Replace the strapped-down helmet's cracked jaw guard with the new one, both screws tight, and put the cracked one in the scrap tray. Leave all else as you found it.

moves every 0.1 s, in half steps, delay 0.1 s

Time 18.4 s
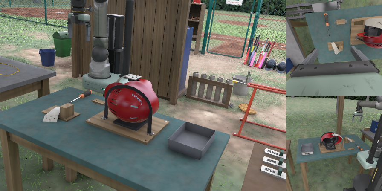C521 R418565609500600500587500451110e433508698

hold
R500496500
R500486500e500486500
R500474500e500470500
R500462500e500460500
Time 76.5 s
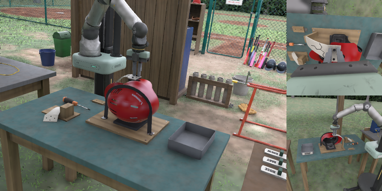C521 R499601582500600500589500454015e447507647

R500502500500606500500
R500500500500606500500
R500500500500608500500
R500500500500608500500
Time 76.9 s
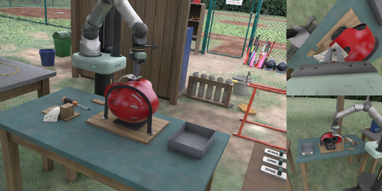C521 R499601582500600500528500404015e453507651

R500500500500606500500
R499500502502606501500
R500502500502606501500
R500502500500592500492
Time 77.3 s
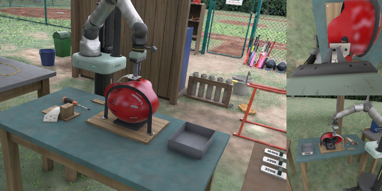C521 R499601582500600501449500414015e458507654

R500500500498516499500
R500500500500436500500
R500500500500400500500
R500500500500392500500e469494481
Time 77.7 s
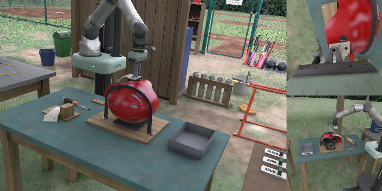C521 R499601582500600500454500411008e459507655

R500498500500392500497
R500498500500394500505
R500498500500394500500
R502498501501394498500
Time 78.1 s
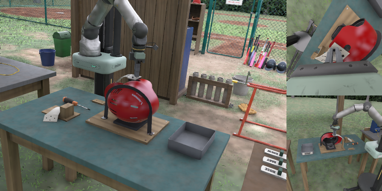C521 R499601582499600500533500406008e453506651

R502498501501394498500
R499498502500392500500
R499498502500392500500
R499498502500394500500
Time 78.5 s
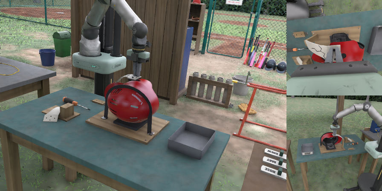C521 R499601581500600500592500460008e448507648

R499498502500394500500
R499498502500394500500
R499498502500394500500
R499498502500392500500
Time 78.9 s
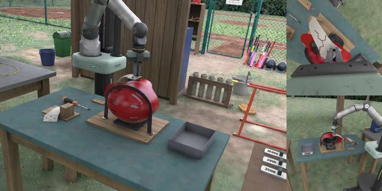C521 R499601581500600500592500539008e443508644

R499498502502392501500
R499498502500394500500
R497498501500394500500
R497498501500394500500
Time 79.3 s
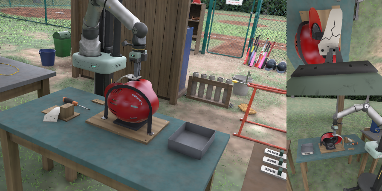C521 R499601582500600500535500594008e438510641

R497498501500394500500e473518481
R497498501500394500500
R498498499500392500500
R498498499499392502500
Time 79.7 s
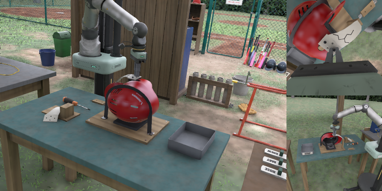C521 R499601582500600500456500590008e433514637

R498498499498394499500
R498498499498394499500
R498498499500394500500
R498498499500394500500
